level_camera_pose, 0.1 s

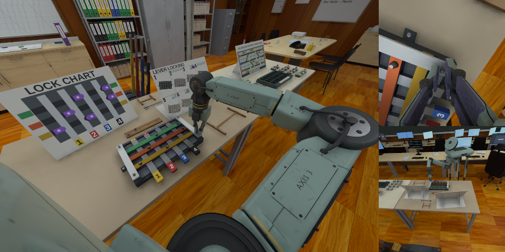R 44 444 437, 0 100 0, 89 0 -45, 11. Base. Camera 514, 0 68 73, 100 0 0
R511611359500600500589500455011 B500500500

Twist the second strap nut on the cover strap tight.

R511611359500600500553500415000
